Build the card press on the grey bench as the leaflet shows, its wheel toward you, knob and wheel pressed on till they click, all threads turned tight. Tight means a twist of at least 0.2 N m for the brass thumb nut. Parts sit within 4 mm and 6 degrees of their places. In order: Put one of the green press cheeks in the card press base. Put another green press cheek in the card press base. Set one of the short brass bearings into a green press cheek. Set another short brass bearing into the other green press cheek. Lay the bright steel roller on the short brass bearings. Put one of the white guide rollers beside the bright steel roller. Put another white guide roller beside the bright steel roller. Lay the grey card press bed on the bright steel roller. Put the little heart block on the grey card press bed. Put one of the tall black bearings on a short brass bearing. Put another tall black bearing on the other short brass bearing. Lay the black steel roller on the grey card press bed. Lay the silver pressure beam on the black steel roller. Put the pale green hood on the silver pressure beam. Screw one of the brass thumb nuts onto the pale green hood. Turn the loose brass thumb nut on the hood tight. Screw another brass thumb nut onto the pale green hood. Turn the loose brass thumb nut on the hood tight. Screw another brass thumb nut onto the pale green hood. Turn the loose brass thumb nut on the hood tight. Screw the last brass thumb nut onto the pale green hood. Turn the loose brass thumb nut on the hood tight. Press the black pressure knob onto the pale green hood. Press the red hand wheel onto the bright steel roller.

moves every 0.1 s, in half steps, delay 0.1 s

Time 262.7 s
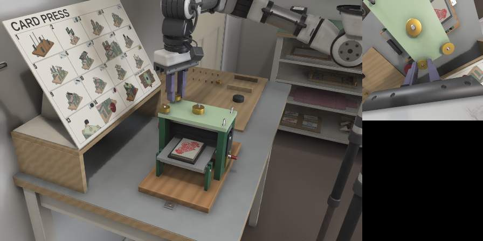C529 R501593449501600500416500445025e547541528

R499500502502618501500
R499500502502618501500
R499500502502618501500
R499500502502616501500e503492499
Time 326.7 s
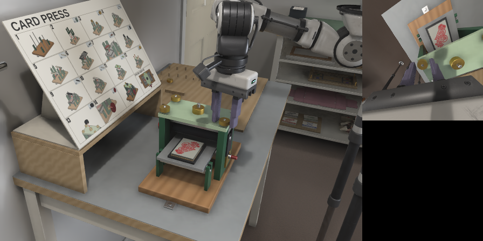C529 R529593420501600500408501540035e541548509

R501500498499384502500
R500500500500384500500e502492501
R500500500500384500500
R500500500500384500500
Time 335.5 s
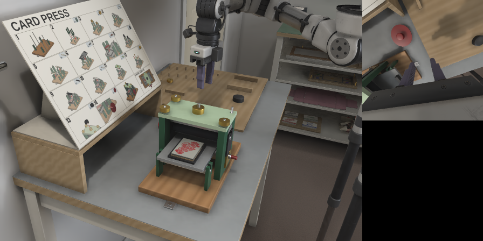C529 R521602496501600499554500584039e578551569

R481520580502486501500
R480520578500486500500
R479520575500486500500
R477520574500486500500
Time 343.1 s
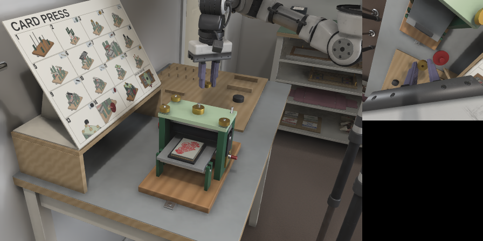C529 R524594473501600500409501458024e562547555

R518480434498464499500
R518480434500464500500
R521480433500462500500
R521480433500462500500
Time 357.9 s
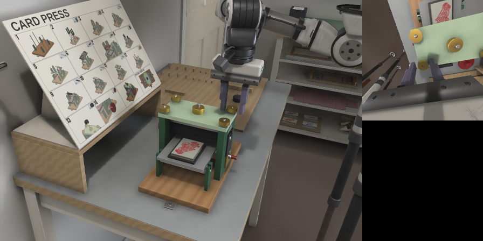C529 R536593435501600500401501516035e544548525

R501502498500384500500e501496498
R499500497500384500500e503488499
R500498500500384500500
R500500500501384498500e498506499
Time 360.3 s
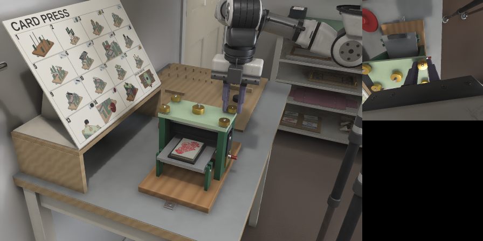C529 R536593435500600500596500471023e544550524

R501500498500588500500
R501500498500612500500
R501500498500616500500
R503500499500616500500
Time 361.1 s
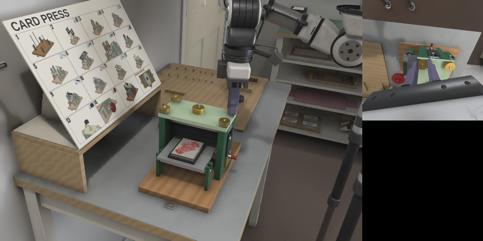C529 R536593435501600500473500404023e547538526

R501500498502616501500e503488499
R501500498500616500500
R501500498500616500500e496508499
R501500498500616500500e499502497
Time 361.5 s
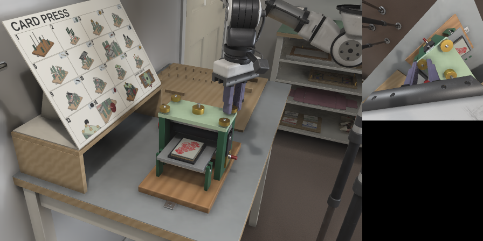C529 R536593435501600500411501455023e548536525

R501500498500616500500e503494499
R501500498500616500500e501498498
R501500498500616500500e501496498
R501500498502616501500e496506499
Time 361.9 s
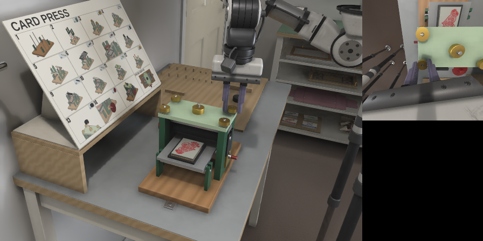C529 R536593435501600500407501536023e548535525

R501500498502616501500e499500497
R501500498502616501500e499502497
R501500498499616502500e501500498
R501500498501616503500e501496498
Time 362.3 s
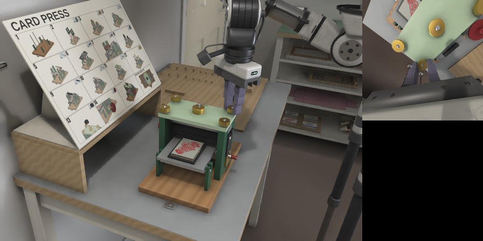C529 R536593435501600500465500594023e548536525

R501500498502616501500e498502499
R501500498500616500500
R501500498500616500500e499504497
R501500498502616501500e499502497
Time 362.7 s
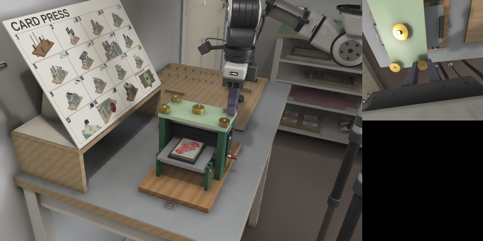C529 R536593435501600500546500589023e548536525

R501500498502616501500
R501500498502616501500
R501500498500608500512e514464496
R501500498500570500500
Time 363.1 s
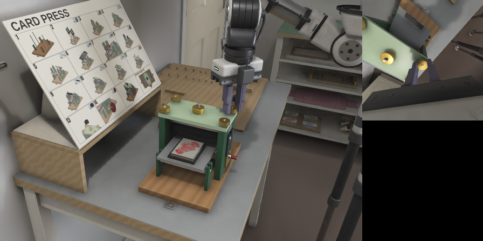C529 R536593435501600500596499527023e550530525

R501500498500530500500
hold
hold
hold
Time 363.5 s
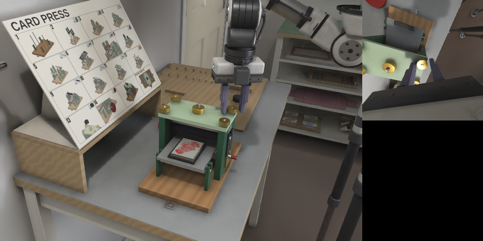C529 R536593435501600500599499514035e551529525

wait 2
R500500500500454500500
R500500500500406500500
R500500500500386500500
R500500500500384500500e484544505
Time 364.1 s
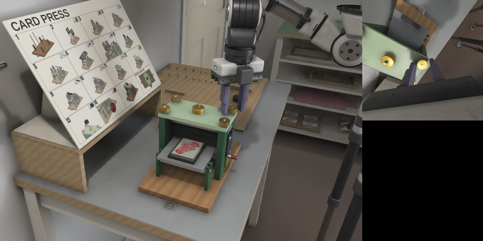C529 R536593435501600500584499554035e549534525

R502500501500384500500
R499500502500384500500
R499500502500384500500
R500500500500384500500
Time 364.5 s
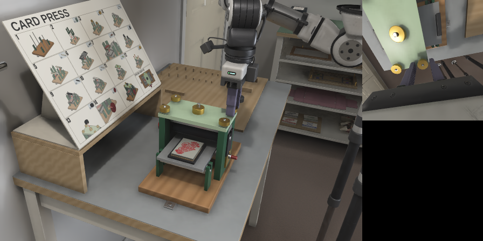C529 R536593435501600500517500599035e546542525

R500500500500384500500
R500500500500384500500e489536494
R501500498500386500500
R500502500500386500500e499504497
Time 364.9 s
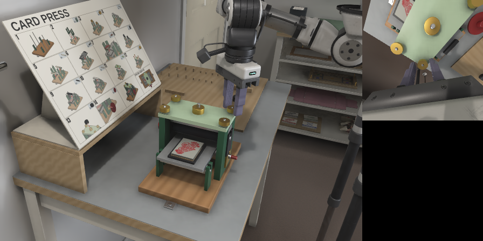C529 R536593435500600500438500578035e544549525

R500500500500384500500
R500500500500384500500e498508499
R500500500501384498500e502492501
R500500500501384498500e503488503
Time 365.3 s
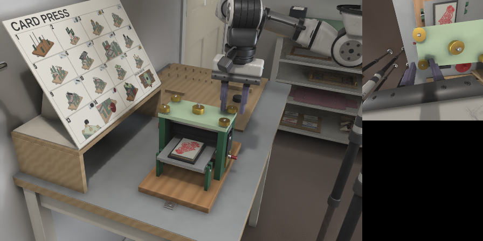C529 R536593435500600500400500507035e544548524

R500498500500384500500
R500500500498384499500e501498503
R500502500500384500500
R500500500500386500500
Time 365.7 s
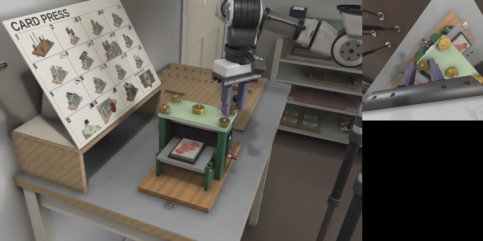C529 R536593435501600500428501430035e544548525

R501500498501384498500e500498500
R497500501501384498500e504484501
R499500502500384500500
R500500500498384499500e500502500
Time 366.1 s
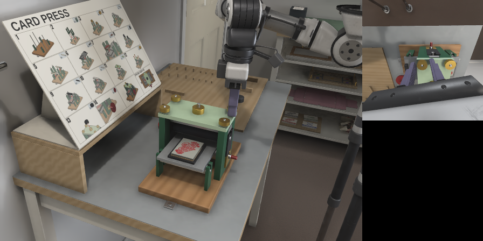C529 R536593435501600501504501400035e544548525

R500500500500384500500e502494501
R500500500500386500500
R500500500500384500500
R500500500501392498500
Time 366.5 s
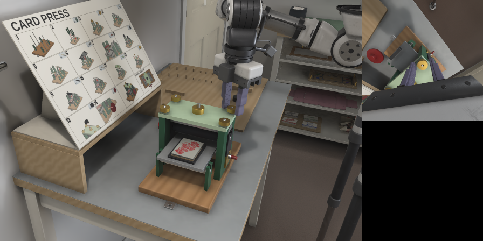C529 R536593435501600500577500436035e544550524

R500500500500430500500
hold
R500500500500496500500
R500500500500500500477
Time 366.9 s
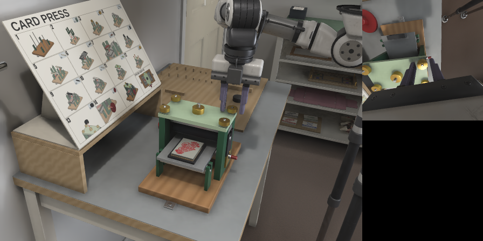C529 R536593435501600500596499472035e543552524

hold
hold
hold
hold
hold
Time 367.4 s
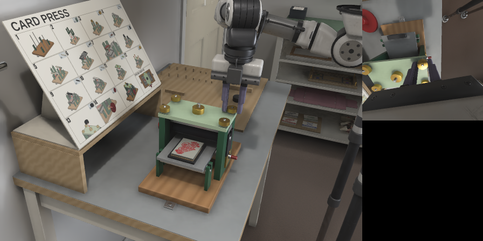C529 R536593435500600500596500472025e543552524

R502500501500508500500
R502500501500546500500
R502500501500590500500
R502500501500612500500
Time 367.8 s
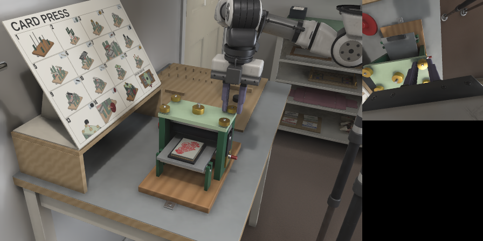C529 R536593435500600500588500452025e544550525

R502500501500616500500
R503500499500616500500
R503500499500618500500
R503500499500618500500
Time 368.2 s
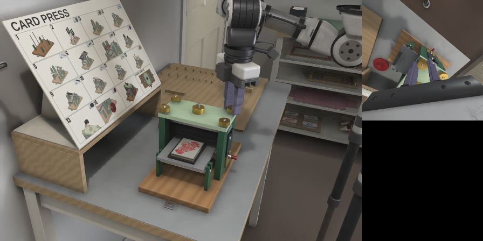C529 R536593435500600500524500403025e546544525

R503500499500616500500
R503500499500616500500
R503500499500618500500
R503500499500618500500e505484498
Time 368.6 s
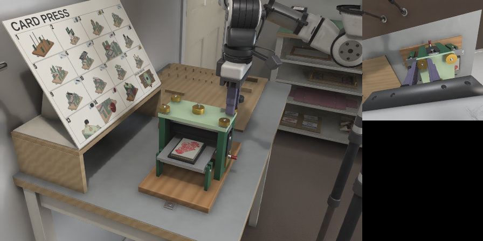C529 R536593435500600500444500417025e548536526

R503500497500618500500e501492496
R503500497500616500500e499500497
R501500496500616500500e499502497
R501500496500616500500e501498498
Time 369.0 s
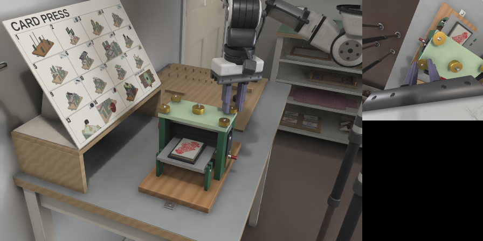C529 R536593435500600500401500486025e548536525

R501500496500618500500e498504499
R501500496500618500500
R501500496500618500500e496506499
R501500498499618502500e498504499
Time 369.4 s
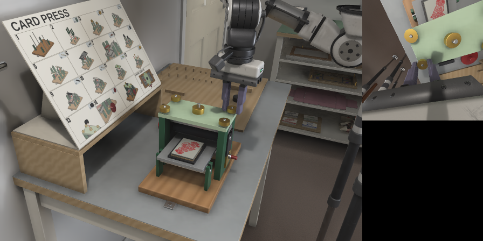C529 R536593435501600501423500564025e548536525

R501500498499616502500e498506499
R501500498499616502500e499502497
R499500497500616500500
R501500498500618500500e499498496
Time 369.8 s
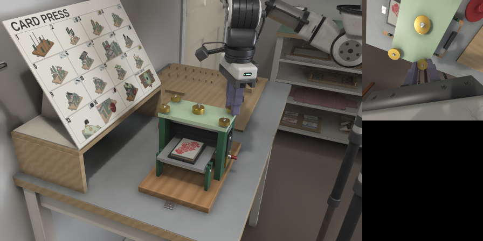C529 R536593435501600500496500600025e548535525

R501500498502618501500e500500500
R501500498502616501500e498504499
R501500498502616501500e499500497
R500500500500616500500
